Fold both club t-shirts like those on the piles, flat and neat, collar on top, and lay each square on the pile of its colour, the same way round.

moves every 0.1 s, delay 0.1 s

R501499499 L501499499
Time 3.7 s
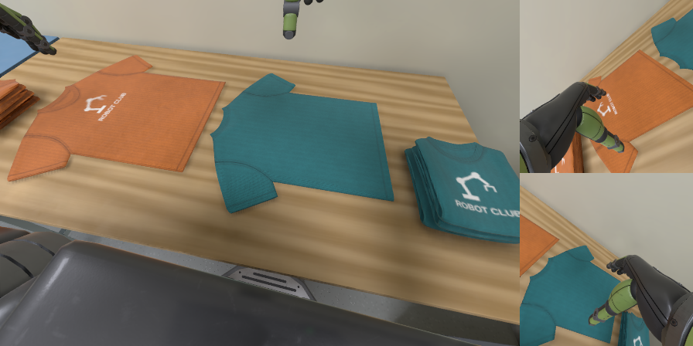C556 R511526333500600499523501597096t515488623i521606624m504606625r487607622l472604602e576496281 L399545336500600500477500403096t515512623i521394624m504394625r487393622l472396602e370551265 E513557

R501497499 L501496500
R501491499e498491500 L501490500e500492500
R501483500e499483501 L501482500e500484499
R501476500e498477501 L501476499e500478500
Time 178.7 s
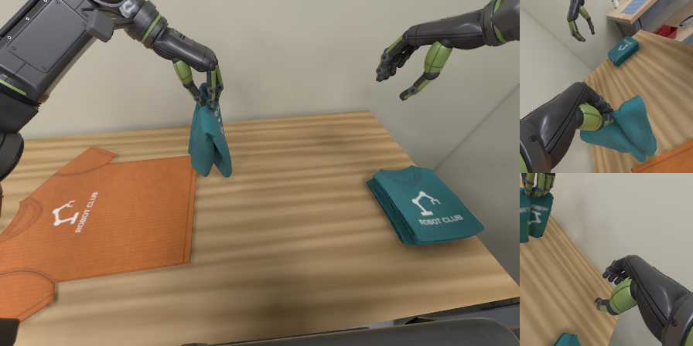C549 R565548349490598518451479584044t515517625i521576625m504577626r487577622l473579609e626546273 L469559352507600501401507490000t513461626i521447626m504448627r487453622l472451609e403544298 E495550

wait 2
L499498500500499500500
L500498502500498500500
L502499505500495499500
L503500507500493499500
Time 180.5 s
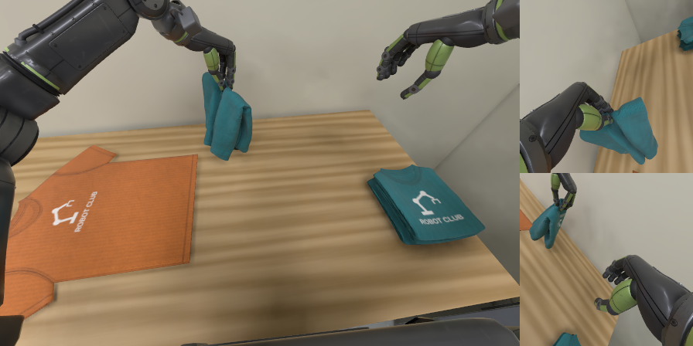C549 R565547349490598518451479584044t515517625i521576625m504577626r487577622l473579609e626546273 L477560375507600507430510429000t513461625i521447626m504447627r487453622l472451609e410539301 E495550

L505503516502482499500
L505503515503482499500
L504503515502481500500e515492504
L504504515502481500500e518492505
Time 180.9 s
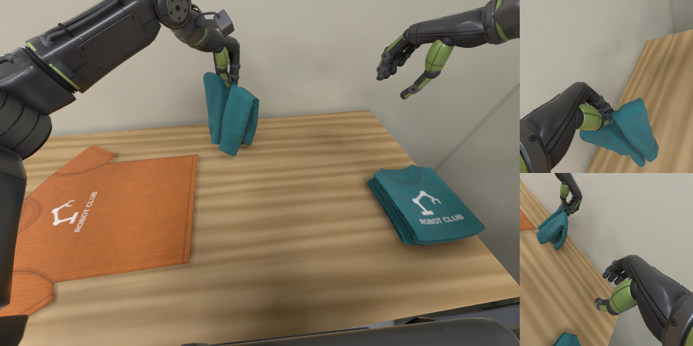C549 R564547349490598518451479584044t515517625i521576625m504577626r487577622l473579609e625546273 L479562383506599511452512413000t512461625i521447626m504447627r487453622l472451609e415537303 E495550

L504505514502481500500e519493505
L504506514502482499500
L504505513502482499500
L503505512502483500500
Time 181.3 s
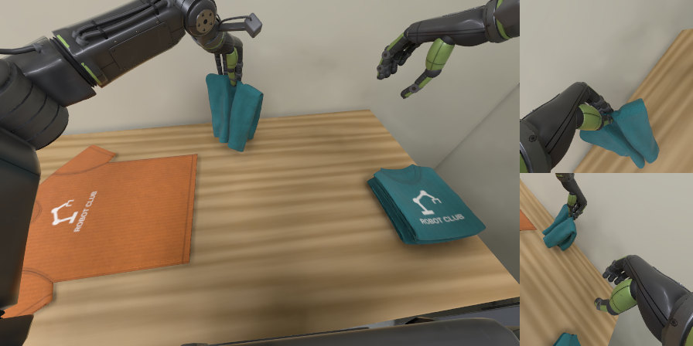C549 R564547349490598518451479584044t515517625i521576625m504577626r487577622l473579609e625546274 L481564390503599514478514404000t512461625i521447626m504447627r487453622l472451609e422534305 E495550

L502505510502485500500
L502504508501487500500
L501504506501489500500
L501502504501492500500
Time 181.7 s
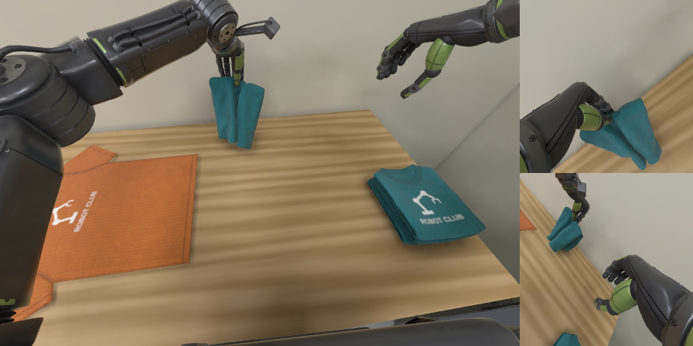C549 R564547349490598518451479584044t515517625i521576625m504577626r487577622l473579609e625546274 L482567395500599516501516401000t512461625i521447626m504447627r487453622l472451609e431534307 E495550

L500501502501495500500t506470487
L499500501501497500500
L499500500500498500500
hold
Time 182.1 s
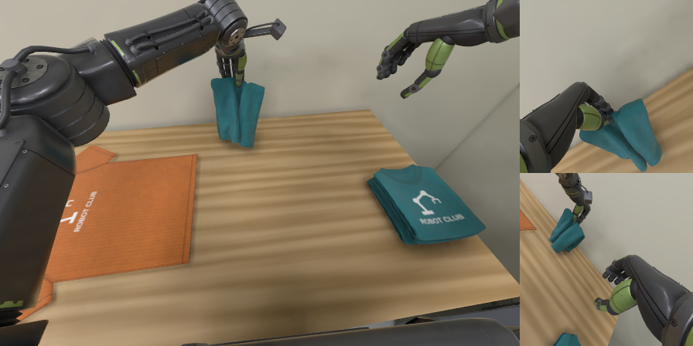C549 R564547349490598518451479584044t515517625i521576625m504577626r487577622l473579609e625546274 L483568397498598518509518402000t512461625i521447626m504447627r487453622l472451609e434534308 E495550

hold
hold
hold
hold
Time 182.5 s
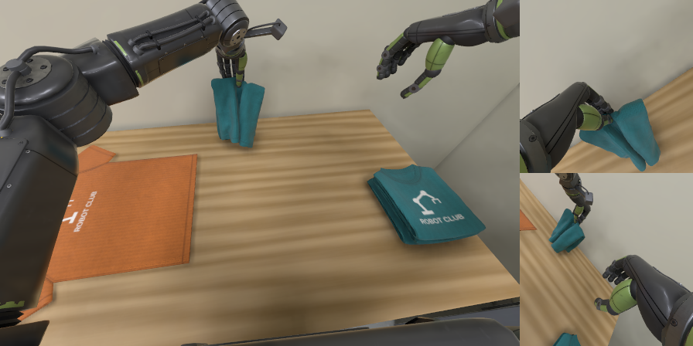C549 R564547349490598518451479584044t515517625i521576625m504577626r487577622l473579609e625546274 L483568397498599517510517402000t512461625i521447626m504447627r487453622l472451609e435534308 E495550

hold
hold
hold
L499501498
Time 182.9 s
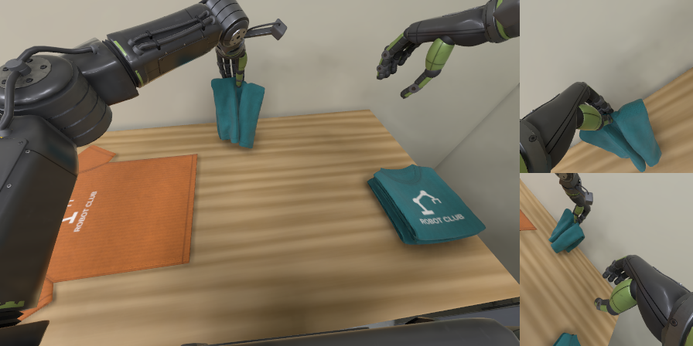C549 R564547349490598518451479584044t515517625i521576625m504577626r487577622l473579609e625546274 L483568397498599517510517402000t512461625i521447626m504447627r487453622l472451609e435534308 E495550

L499504497501500500500
L500509495
L500514493502500500500
L500517489503500500500
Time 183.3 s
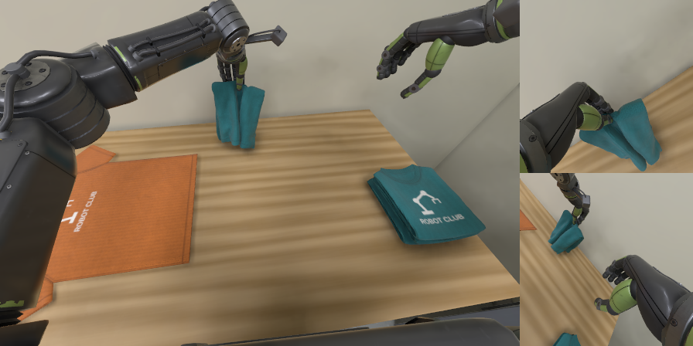C549 R564547349490598518451479584044t515517625i521576625m504577626r487577622l473579609e625546274 L483571396498598518510518402000t512461625i521447626m504447627r487453622l472451609e434535308 E495550

L500518486503500500500
L501517481503500500500e486504498
L501516476502500500500e485502497
L501514472502500500500e485503497
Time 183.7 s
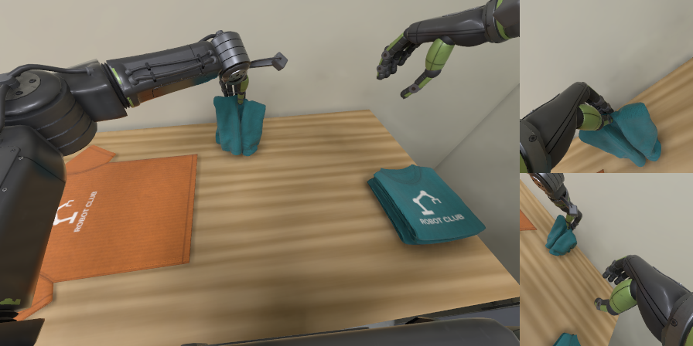C549 R564547349490598518451479584044t515517625i521576625m504577626r487577622l473579609e625546274 L484579390497597523510523403000t512461625i521447626m504447627r487453622l472451609e428538307 E495550

L502513469503500500500e486503497
L502513469503500500500
L502513471503500500500
L502515472503500500500
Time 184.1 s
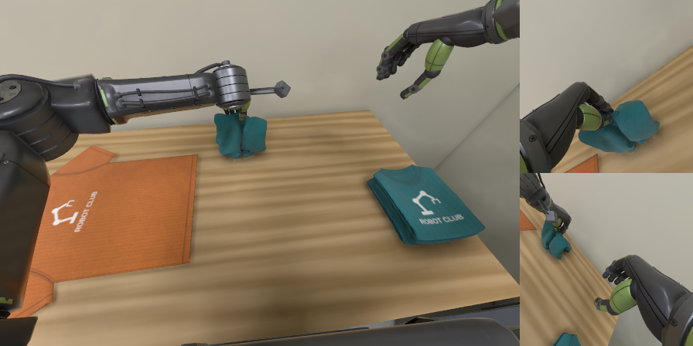C549 R564547349490598518451479584044t515517625i521576625m504577626r487577622l473579609e625546274 L485586378497596527510527404000t512461625i521447626m504447627r487453622l472451609e421539306 E495550

L501515473503500500500
L501517473503500501500e495506499
L501517473503500501500e498506500
L502516473504500500500e498507500
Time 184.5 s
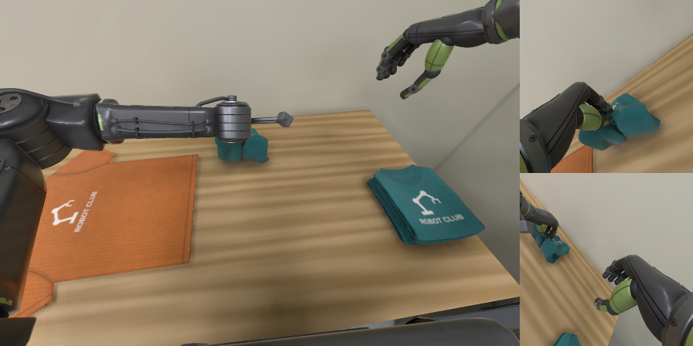C549 R564547349490598518451479584044t515517625i521576625m504577626r487577622l473579609e625546274 L486593367496595532509532406000t512461625i521447626m504447627r487453622l472451609e418543305 E495550

L502516473504500500500
L502516473503500500500
L502516473504500500500
L502516473504500501500
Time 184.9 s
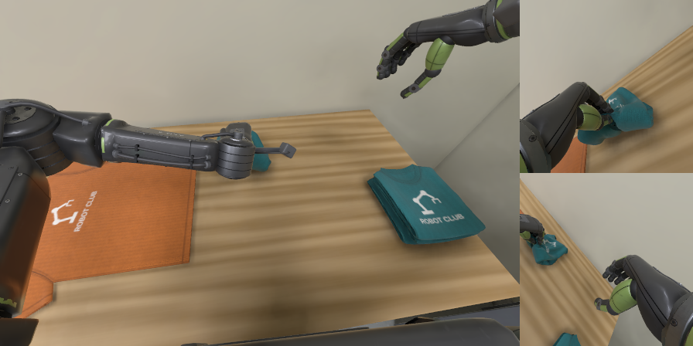C549 R564547349490598518451479584044t515517625i521576625m504577626r487577622l473579609e625546274 L487600356496593538509538408000t512461625i521447626m504447627r487453622l472451609e417546305 E495550

L502515473504500501500e507510504
L502515474504500500500
L501513476504500500500
L501511479503500500500
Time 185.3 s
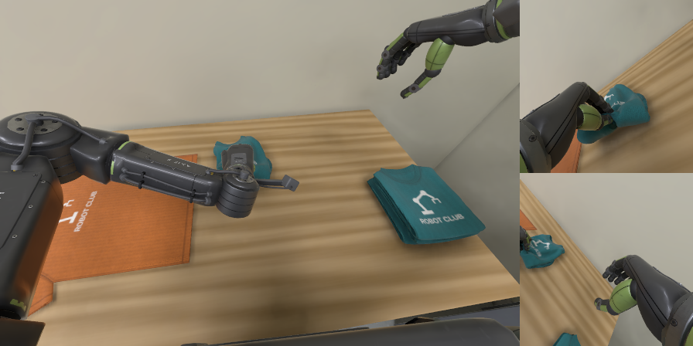C549 R564547349490598518451479584044t515517625i521576625m504577626r487577622l473579609e625546274 L488607345496590544509544411000t512461625i521447626m504447627r487453622l472451609e419552306 E495550

L501508483502500500500
L500506488501500500500
L500503493501499500500
L500501496
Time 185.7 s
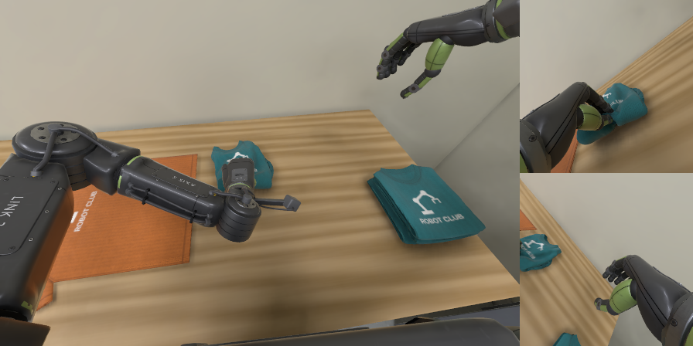C549 R564547349490598518451479584044t515517625i521576625m504577626r487577622l473579609e625546274 L489611339496589546509546412000t512461625i521447626m504447627r487453622l472451609e421556307 E495550

hold
L499499499
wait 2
L500500497500501500500
L500502495500502500500e502499500
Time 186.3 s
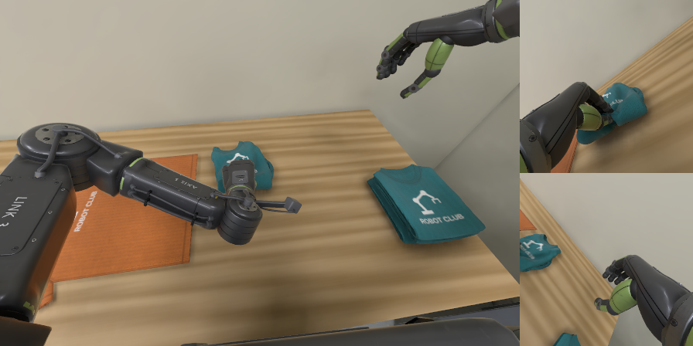C549 R564547349490598518451479584044t515517625i521576625m504577626r487577622l473579609e625546274 L489611339495588546509547412000t512461625i521447626m504447627r487453622l472451609e422557307 E495550

L500505493500502500500e501499501
Re501500498 L501506492500503500500
L501507491500503500500
L501505491501503500500
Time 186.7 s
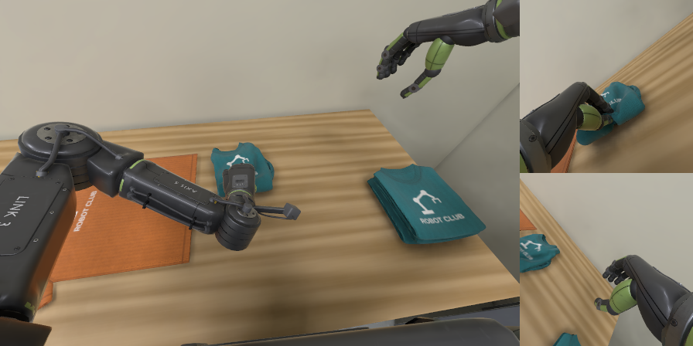C549 R564547349490598518451479585044t515517625i521576625m504577626r487577622l473579609e625545274 L489613336497589546506546412000t512461625i521447626m504447627r487453622l472451609e422557307 E495550

L501506492500502500500
L501504494500502500500
hold
hold
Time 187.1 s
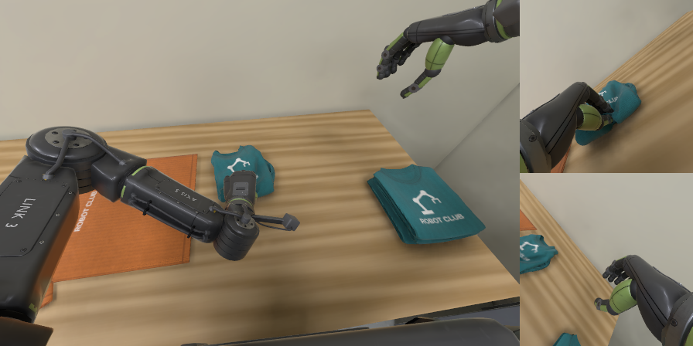C549 R564547349490598518451479584044t515517625i521576625m504577626r487577622l473579609e625545274 L490616334498588547503547412000t512461625i521447626m504447627r487453622l472451609e423559307 E495550

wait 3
L499499498t506474489i499514494m501508495r500498500l500498500
L499498497499500500500t504492496i500500499m500496498r500493500l498490501
L500497495497500500500t503513499i500485500m500487499r499478500l499479501
L500496493496500500500t502521500i499481500m500484499r499477500l500478500
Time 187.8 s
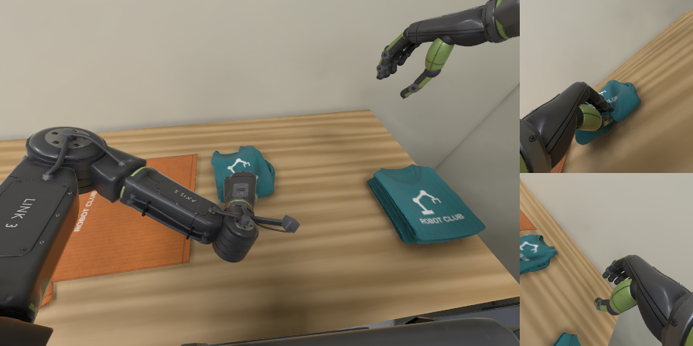C549 R564547349490598518451479584044t515517625i521576625m504577626r487577622l473579609e625545274 L490616333498589546502546411001t513460624i522445626m504444626r487448622l471445610e423559307 E495550

L500495492496500500500t502524500i499482499m500486499r501482500l501484499
L499493492495501500500t500513500m500490499r501490499l501492499
L499490492494502500500t500504500i500496499l501495500
L498488492494503500500
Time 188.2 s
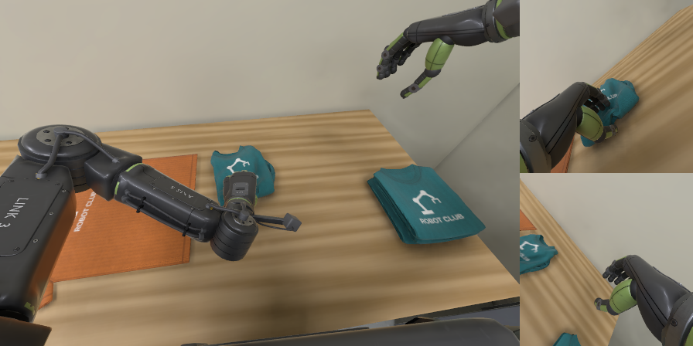C549 R564547349490598518451479584044t515517625i521576625m504577626r487577622l473579609e625545274 L490614330499592539502539408040t515482624i521426625m504427625r487426622l472425609e422558307 E495550

L497486492494504500500t500499500
L496485492493504500500e488483497
L495484493493504500500
L494483494494504500500
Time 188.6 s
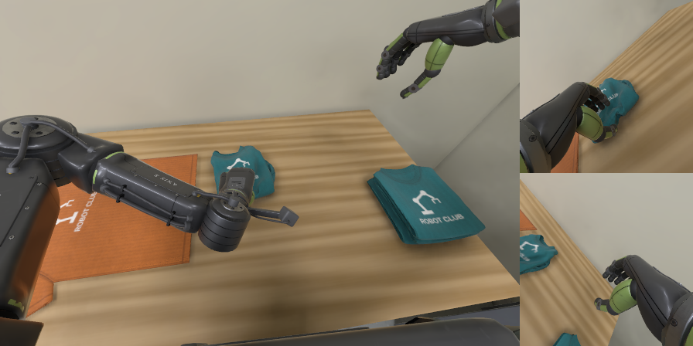C549 R564547349490598518451479584044t515517625i521576625m504577626r487577622l473579609e625545274 L490609326500595530497530405041t515481624i521425625m504426625r487425621l472423610e417553306 E495550

L493483495494504500500
L492482496494504501500
L491483497494503501500
L491484498494503500500
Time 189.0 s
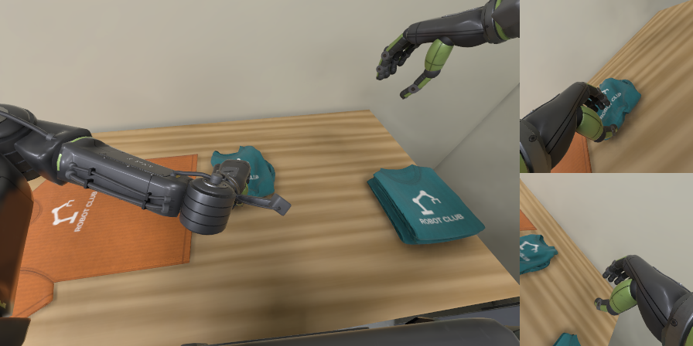C549 R564547350490598518451479584044t515517625i521576625m504577626r487577622l473579609e625545274 L487602324501598521491521403041t515481624i521425625m504426625r487425621l472423610e411547303 E495550

L489486499495505500500
L486487499497505501500
L484487498497505501500
L484488498497504500500e478488484
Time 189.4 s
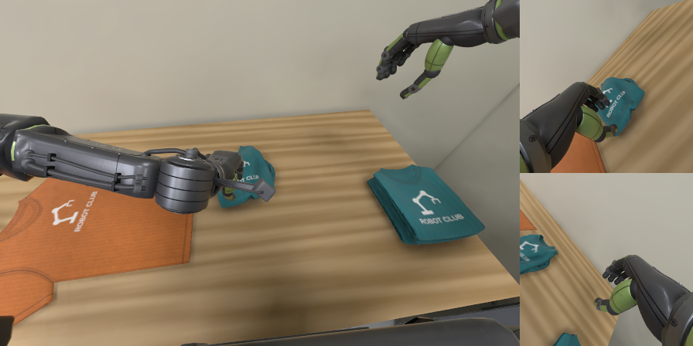C549 R564547350490598518451479584044t515517625i521576625m504577626r487577622l473579609e625545274 L482596323502599514485514402041t515481624i521425625m504426625r487425621l472423610e403542298 E495550

L485490499498503500500e481490485
L488492498498503500500
L492494499
L494497499499501501500
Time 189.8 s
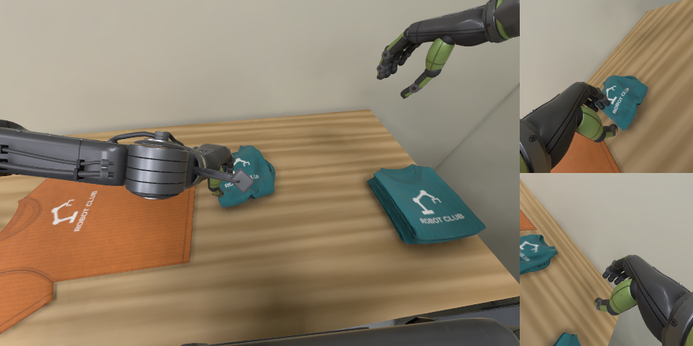C549 R565547350490598518451479585044t515517625i521576625m504577626r487577622l473579609e626545274 L477592323503599511480511403041t515481624i521425625m504426625r487425621l472423610e395538292 E495550

hold
L499499499500500500500
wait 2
L499499499 B499500500
B492498500
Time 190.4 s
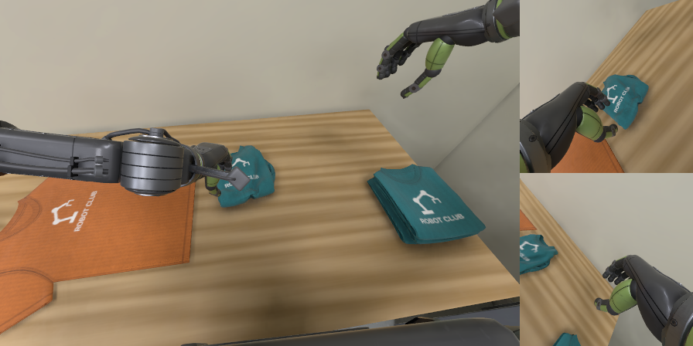C549 R565547350490598518451479584044t515517625i521576625m504577626r487577622l473579609e625545274 L476591323502599510479510403041t515481624i521425625m504426625r487425621l472423610e393538290 E495550

B479494501
B464489502
R502496492 B453486502
B447485501
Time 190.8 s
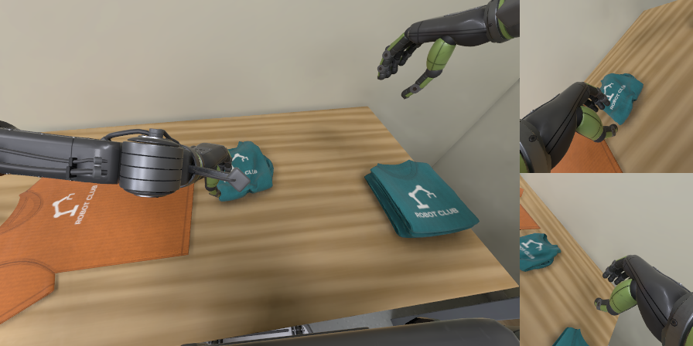C550 R565547348490598517451480585044t515517625i521576625m504577626r487577622l473579609e627545271 L476592321502600509479510403041t515481624i521425625m504426625r487425621l472423610e394537288 E495550

B446485501
B451486502
B461489502
B475493501
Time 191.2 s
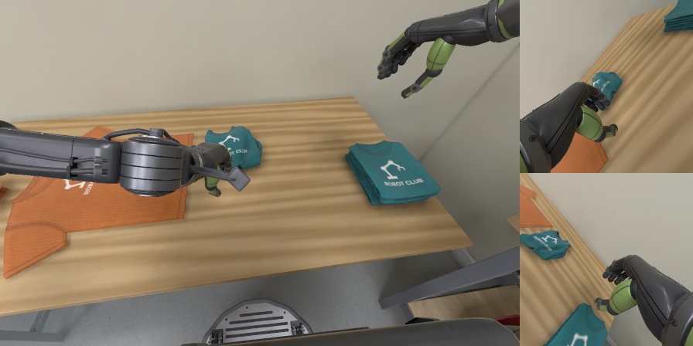C549 R565546350490598519451479584044t515517625i521576625m504577626r487577622l473579609e625545275 L476591323502599510479510403041t515481624i521425625m504426625r487425621l472423610e393538292 E495550

B489497500
hold
hold
hold
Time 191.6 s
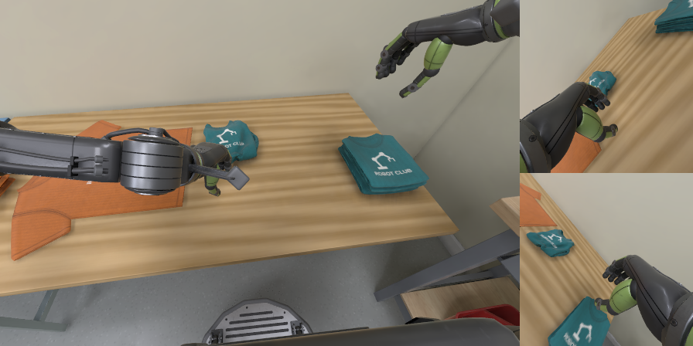C549 R564547350490598518451479584044t515517625i521576625m504577626r487577622l473579609e625545275 L476591323502599510479510403041t515481624i521425625m504426625r487425621l472423610e393538291 E495550

hold
hold
hold
hold
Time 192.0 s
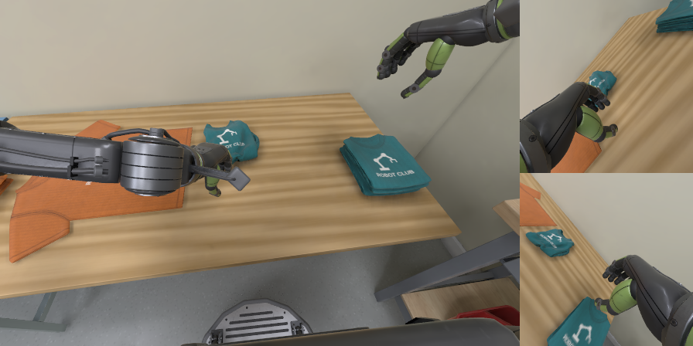C549 R565547349490598518451479584044t515517625i521576625m504577626r487577622l473579609e625545274 L476591323502599510479510403041t515481624i521425625m504426625r487425621l472423610e393538291 E495550

hold
R496501500t500504499i500499500m500498499r500498500l500498500 L498500500
R494503500t500509499i500496500m500497499 L498500501
R489508501500499500500t500504500i500499500m500499500l500498500 L497501504501499499500
